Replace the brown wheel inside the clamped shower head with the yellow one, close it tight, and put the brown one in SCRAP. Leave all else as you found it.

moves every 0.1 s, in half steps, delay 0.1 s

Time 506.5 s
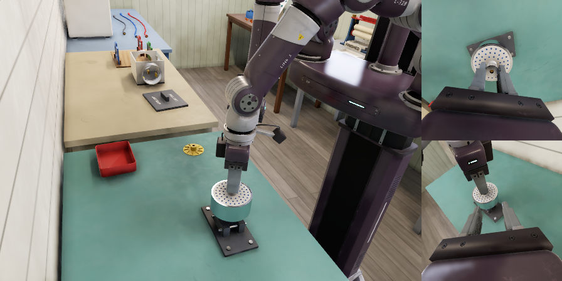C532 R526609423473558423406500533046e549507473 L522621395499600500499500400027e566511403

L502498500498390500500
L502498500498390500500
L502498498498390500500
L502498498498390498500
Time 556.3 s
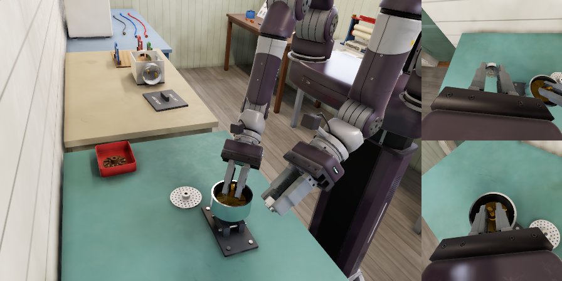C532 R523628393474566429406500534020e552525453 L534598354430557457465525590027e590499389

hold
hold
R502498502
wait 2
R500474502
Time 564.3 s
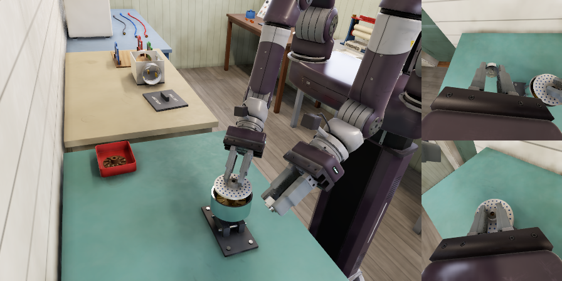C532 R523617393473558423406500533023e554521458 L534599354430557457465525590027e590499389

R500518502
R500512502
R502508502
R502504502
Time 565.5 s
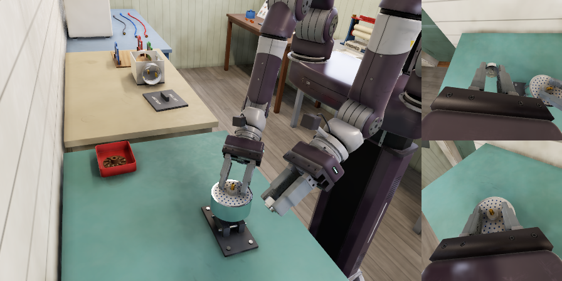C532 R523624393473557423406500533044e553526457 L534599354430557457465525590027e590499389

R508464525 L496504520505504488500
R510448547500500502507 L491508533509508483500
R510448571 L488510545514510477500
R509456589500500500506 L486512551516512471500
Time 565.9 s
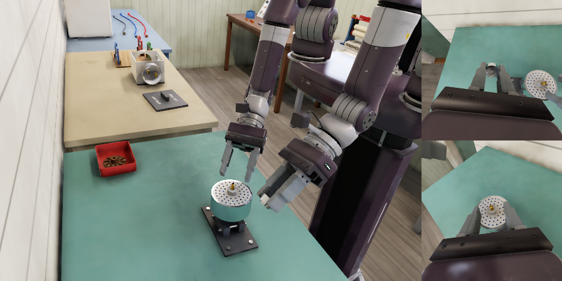C532 R525616400472557423406499533051e555519461 L532600359434566463471523593027e590497391

R508468599 L484512551514512471500
R505478587500500500503 L484512549514512471500
R505484567 L486514549514514471500
R503490538 L488512547512514471500
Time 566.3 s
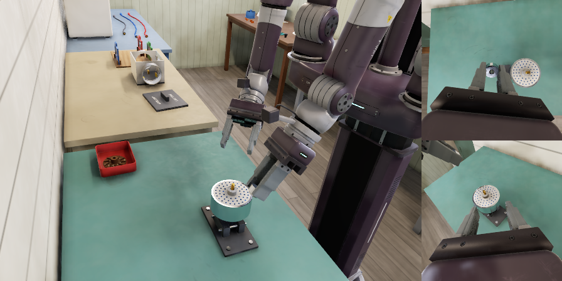C532 R526610420472557423406499534060e555510473 L529603370448582477484517597027e587494395

R503496516 L488510547512512469500e473502514
R502498504 L488510549512512469500
L488512549510512471500
L488514549508512471500
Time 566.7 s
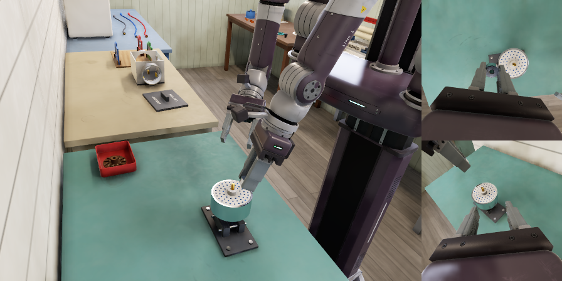C532 R526609423472557423406499534060e554508476 L526607380468594489497510599027e582494398

L490516547509512469500
L493520544511512469500
L493524540508510471500
L493524532506508476500
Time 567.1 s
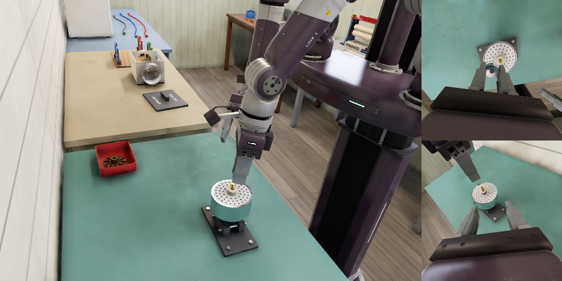C532 R526609423472557423406499534060e554508476 L523611390491600497507503600027e574500402

L494522524503506486500
L497516516502504494500
hold
L502498502
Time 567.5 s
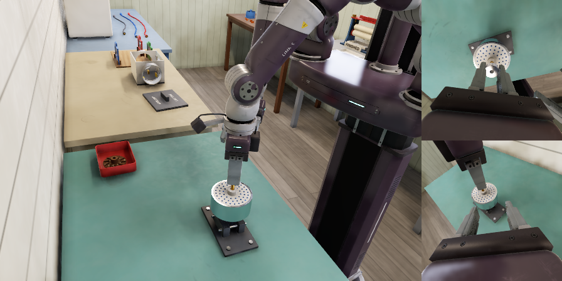C532 R526609423472557423406500534060e554508476 L522616395501600500511500599027e568507404

hold
L502498500
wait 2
L502498498
hold
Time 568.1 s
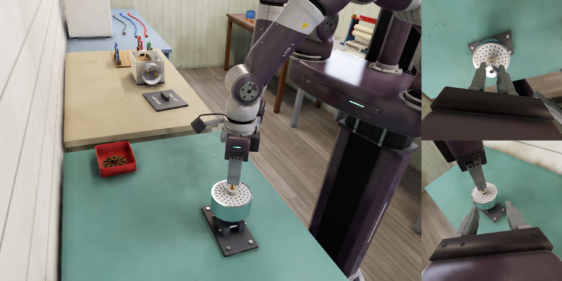C532 R526609423472557423406500534060e554508476 L522616395500600500511500599027e568507404

hold
hold
L504504500
L504510500
L502514500
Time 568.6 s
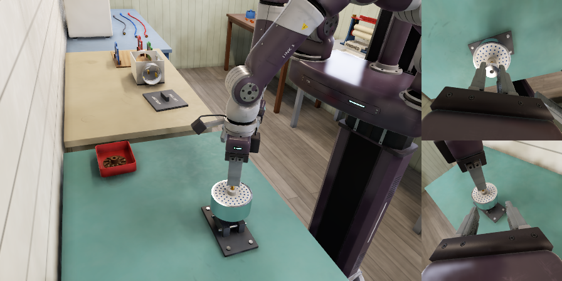C532 R526609423472557423406500534060e554508476 L522617395500600500511500599027e568507404

L502516500
L502516500
L502514500
hold
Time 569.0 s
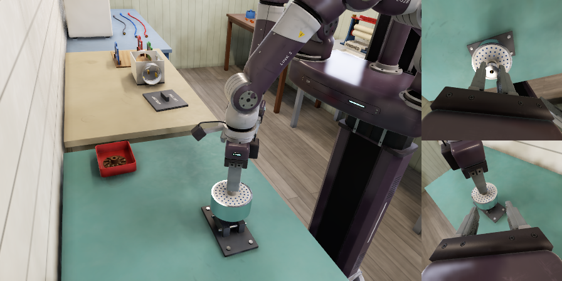C532 R526609423472557423406500534060e554508476 L522620395500600500511500599027e567510403

hold
hold
L502502500500526500500
L502502500500556500500
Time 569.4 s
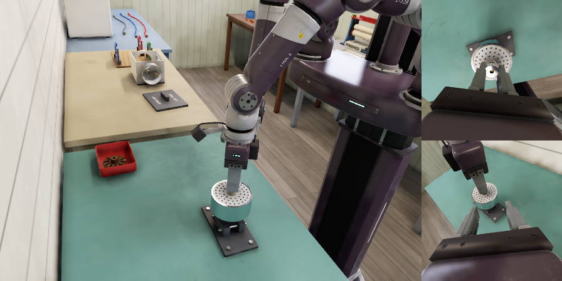C532 R526609423472557423406500534060e554508476 L522621395500600500514500599027e567511403

L502502500500580500500
L502502500500596500500
L502502500500604500500
L502502500502606500500
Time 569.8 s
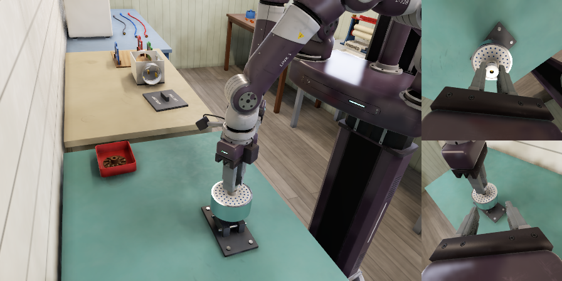C532 R526609423472557423406500534060e554508476 L522621395500600500569500572027e567511404

L502502500502606500500
L502502500502606500500
L502502500502606500500
L502502500502604500500
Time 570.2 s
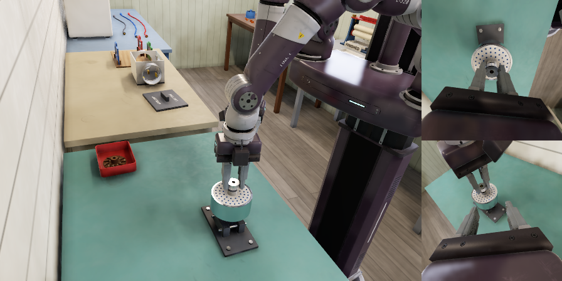C532 R526609423472557423406500534060e554508476 L522621395500600500600500501027e567511404

L502502500502604500500
L502502500502604500500
L502502500500606500500
L502502500500606500500
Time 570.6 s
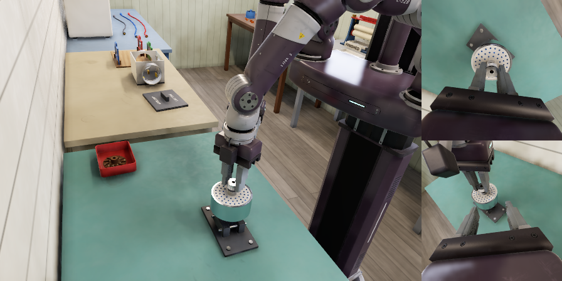C532 R526609423472557423406500534060e554508476 L522621395499600500572500430027e567511404

L502502500500606500500
L502502500500606500500
L502502500500604498500
L502502500500604498500
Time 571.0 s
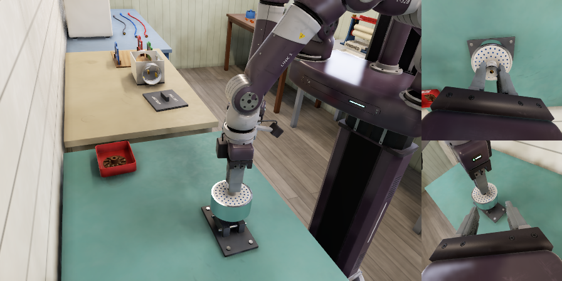C532 R526609423472557423406500534060e554508476 L522621395499600500501500400027e567511404

L502502500500606500500
L502502500502606500500
L502502500500606498500
L502502500500606500500
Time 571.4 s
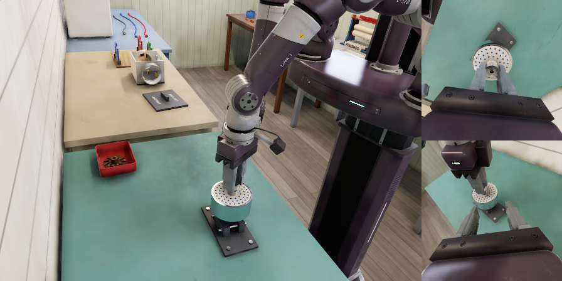C532 R526609423472557423406500534060e554508476 L522621395500600500430499429027e567511403

L502502500502606500500
L502502500500606500500
L502502500500606500500
L502502500500606500500
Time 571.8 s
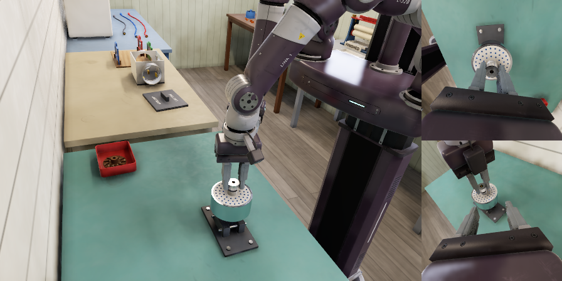C532 R526609423472557423406500534060e554508476 L522621395499600500400499500027e567511404

L502502500500606500500
L502502500500602498500
L502502500500588498500
L502502500500568500500
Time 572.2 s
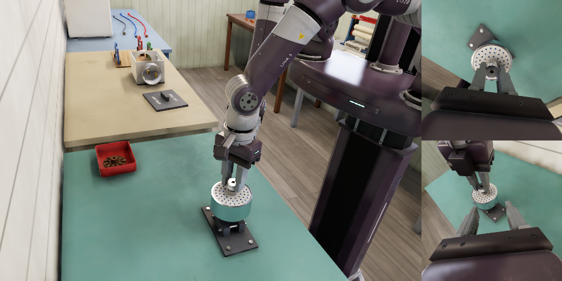C532 R526609423472557423406500534060e554508476 L522621395500600500427500569027e567511404

L502502500500538500500
hold
hold
L502502500500502500514
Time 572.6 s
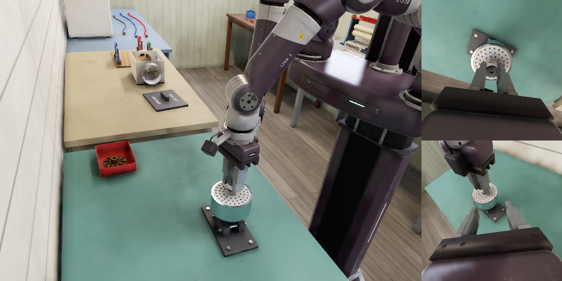C532 R526609423472557423406500534060e554508476 L522621395499600500446500584027e567511404

hold
hold
hold
L504496500500496500500
